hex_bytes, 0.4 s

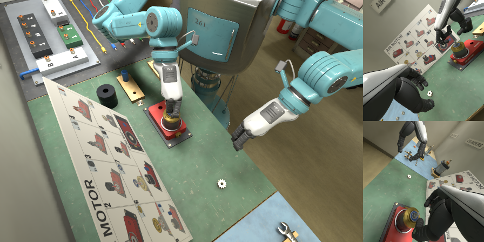R 8 499 369, -2 100 2, 17 2 -99, 21, tips 16 22 107, 17 71 108, 6 44 68. L 203 478 262, 0 100 -1, 85 1 53, 34, tips 15 -22 125, 24 -71 126, 6 -72 125. Base. Camera 621, 6 84 54, 100 -8 0

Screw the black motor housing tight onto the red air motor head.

8017FC7D9800800800C8F8008008008008008008007FE82F800800800800800800A43800800800800800800800800800800800800
